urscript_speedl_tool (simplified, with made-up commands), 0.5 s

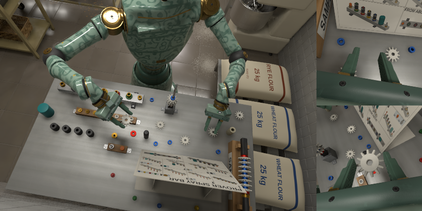R -87 786 287, 63 71 -29, -42 0 -91, 55. L 317 911 288, -21 71 -68, -96 0 29, 38. Base. Camera 1029, 6 91 41, 100 -6 0

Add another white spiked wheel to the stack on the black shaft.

right: speedl(in_tool([0.175, -0.163, -0.051, 0.31, 0.01, -0.30]), a=5)
right: rq_move(151)
left: speedl(in_tool([0.024, -0.143, 0.118, 0.50, 0.00, -0.49]), a=5)
left: rq_move(166)
set_base([0.000, 0.000, 0.000])
